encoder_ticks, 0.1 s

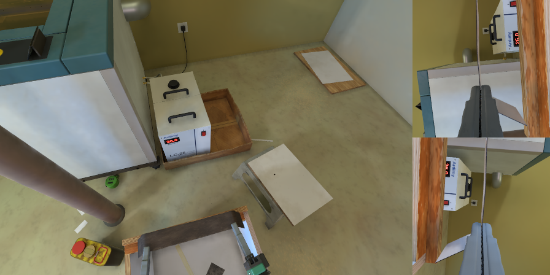R joints -14 -18 75 9 29 83, 350 -134 537, 98 16 -7, 7 0 100, 0. L joints -5 -19 76 -11 29 100, 351 150 538, 98 -17 -7, -7 0 -100, 0. Torso joints 14. Base. Camera 268 -17 1238, 53 -13 -84, -24 -97 0
1894,1838,2904,2149,2381,2994,0,1996,1835,2908,1928,2383,3182,0,14,0,0,2048

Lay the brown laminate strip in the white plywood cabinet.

1832,1875,2802,2238,2403,2941,0,2057,1852,2825,1838,2406,3252,0,14,0,0,2048
